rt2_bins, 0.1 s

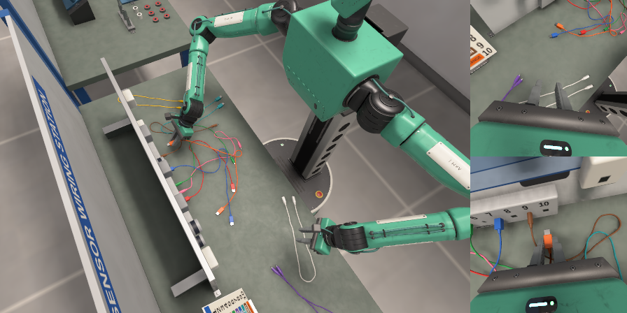R 623 -234 67, 58 1 -82, 1 -100 0, 16. L 396 416 184, 36 -45 -81, -78 -63 0, 28. Base. Camera 754 497 1216, -26 -40 -88, -87 49 3

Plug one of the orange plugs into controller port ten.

0 135 128 126 128 128 128 255 128 128 128 128 128 128 190 128 128 128
